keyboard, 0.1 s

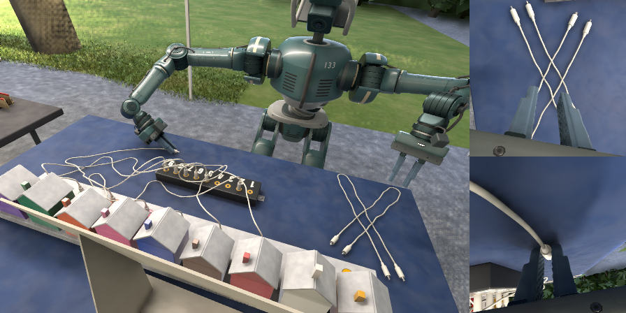R -206 580 771, 71 68 -19, 26 0 97, 11. L 479 426 484, -21 93 -29, -81 0 59, 24. Base. Camera 597, 4 62 79, 100 -7 0

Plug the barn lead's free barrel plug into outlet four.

R> r9 q1 j1 x11
